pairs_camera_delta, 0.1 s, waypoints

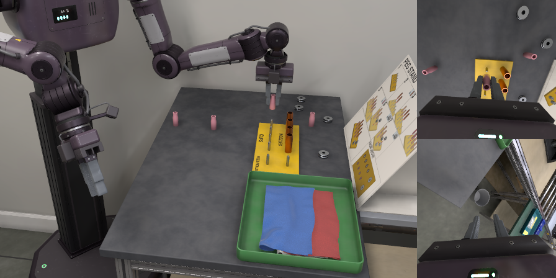R -231 105 1005, 33 94 7, 52 -12 -84, 31. L 201 -120 1507, 1 86 51, 98 8 -16, 18. Base. Camera 1604, -1 -86 -51

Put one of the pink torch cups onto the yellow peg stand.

R: position x=+0 y=+0 z=+0 rotation rx=-0.3 ry=+0.2 rz=-0.3 | L: position x=+0 y=+14 z=+8 rotation rx=-0.1 ry=+0.0 rz=-0.3 grip=-4 | base forward=+0 left=+0 turn_left=+0.0
